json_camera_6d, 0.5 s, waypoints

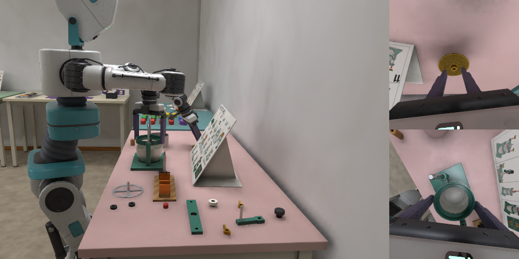R -209 44 1368, -4 97 22, 91 13 -40, 128. L 29 58 1656, 41 84 36, -35 -22 91, 46. Base. Camera 474, 4 -97 -23
{"right": {"position": [-0.209, 0.044, 1.368], "rotation": [0.416, -0.185, 0.890, 0.908, 0.129, -0.398], "gripper": 0.128}, "left": {"position": [0.029, 0.058, 1.656], "rotation": [-0.842, 0.499, -0.207, -0.355, -0.221, 0.908], "gripper": 0.046}, "base": [0.000, 0.000, 0.000]}

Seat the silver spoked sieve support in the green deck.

{"right": {"position": [-0.209, 0.013, 1.344], "rotation": [0.428, -0.171, 0.887, 0.902, 0.132, -0.410], "gripper": 0.128}, "left": {"position": [0.029, 0.058, 1.656], "rotation": [-0.841, 0.499, -0.207, -0.355, -0.221, 0.908], "gripper": 0.046}, "base": [0.000, 0.000, 0.000]}
